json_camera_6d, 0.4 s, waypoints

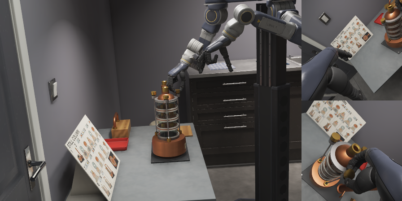R 136 -55 1905, 8 97 23, -98 12 -18, 19, tips 15 29 124, 25 63 125, 6 64 125, -10 43 56, -22 42 51. L 259 -124 1481, 8 97 24, 96 0 -29, 96, tips 15 12 123, 24 -106 124, 6 -106 125, -10 -41 66, -21 -39 60. Base. Camera 753, -8 -97 -24
{"right": {"position": [0.136, -0.055, 1.905], "rotation": [0.203, 0.210, -0.957, -0.976, 0.124, -0.179], "gripper": 0.019, "thumb": [0.015, 0.029, 0.124], "index": [0.025, 0.063, 0.125], "middle": [0.006, 0.064, 0.125], "ring": [-0.010, 0.043, 0.056], "little": [-0.022, 0.042, 0.051]}, "left": {"position": [0.259, -0.124, 1.481], "rotation": [0.277, -0.257, 0.926, 0.958, -0.004, -0.288], "gripper": 0.096, "thumb": [0.015, 0.012, 0.123], "index": [0.024, -0.106, 0.124], "middle": [0.006, -0.106, 0.125], "ring": [-0.010, -0.041, 0.066], "little": [-0.021, -0.039, 0.060]}, "base": [0.000, 0.000, 0.000]}

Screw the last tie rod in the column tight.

{"right": {"position": [0.137, -0.055, 1.904], "rotation": [-0.030, 0.246, -0.969, -0.996, 0.071, 0.048], "gripper": 0.023, "thumb": [0.015, 0.028, 0.124], "index": [0.025, 0.067, 0.125], "middle": [0.006, 0.067, 0.125], "ring": [-0.010, 0.043, 0.056], "little": [-0.021, 0.041, 0.051]}, "left": {"position": [0.258, -0.123, 1.480], "rotation": [0.277, -0.257, 0.926, 0.958, -0.005, -0.288], "gripper": 0.096, "thumb": [0.015, 0.012, 0.122], "index": [0.024, -0.107, 0.124], "middle": [0.006, -0.106, 0.125], "ring": [-0.010, -0.041, 0.065], "little": [-0.021, -0.039, 0.060]}, "base": [0.000, 0.000, 0.000]}
